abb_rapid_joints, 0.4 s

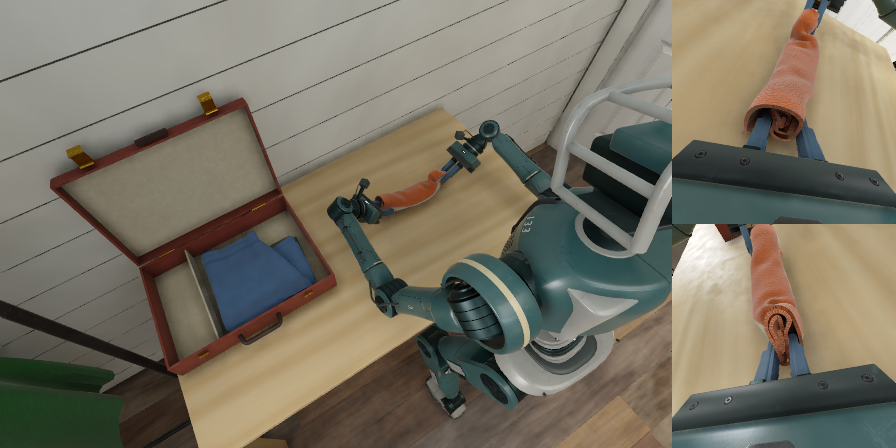R joints 30 14 -6 73 70 -95 -73, 519 -127 38, 1 81 -59, 100 -6 -8, 14. L joints 30 11 -6 73 67 -96 -69, 516 110 35, 0 -81 -59, -99 -10 14, 32. Torso joints 389. Base. Camera -37 514 1006, 51 -20 -84, -49 -87 -9
T_ROB_R: MoveAbsJ [30.5,13.7,-6.3,73.0,69.6,-95.3,-73.1], vmax, fine, tool0;
T_ROB_R: g_MoveTo 14.1;
T_ROB_L: MoveAbsJ [30.1,11.0,-5.8,73.4,67.0,-95.8,-68.5], vmax, fine, tool0;
T_ROB_L: g_MoveTo 32.1;
Set_torso [389.3];
Set_base [0.0,0.0,0.0];

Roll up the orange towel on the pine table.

T_ROB_R: MoveAbsJ [30.5,13.7,-6.4,72.9,69.5,-95.3,-72.8], vmax, fine, tool0;
T_ROB_R: g_MoveTo 9.7;
T_ROB_L: MoveAbsJ [30.5,13.8,-4.1,72.2,69.0,-97.7,-70.5], vmax, fine, tool0;
T_ROB_L: g_MoveTo 32.0;
Set_base [-0.1,0.3,0.0];
